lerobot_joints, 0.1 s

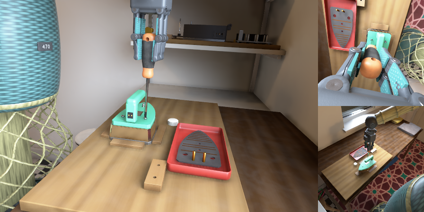R joints 140 33 47 120 -57 -64 153, 607 -99 239, -1 1 -100, -100 0 1, 31. Torso joints 548. Camera 798 -593 280, -29 90 -31, 94 32 5
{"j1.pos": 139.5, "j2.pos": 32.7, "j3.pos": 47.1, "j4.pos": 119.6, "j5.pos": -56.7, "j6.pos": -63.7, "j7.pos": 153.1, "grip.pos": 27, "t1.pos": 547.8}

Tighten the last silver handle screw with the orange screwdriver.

{"j1.pos": 136.8, "j2.pos": 34.7, "j3.pos": 51.2, "j4.pos": 119.5, "j5.pos": -58.9, "j6.pos": -67.2, "j7.pos": 133.5, "grip.pos": 19, "t1.pos": 547.2}
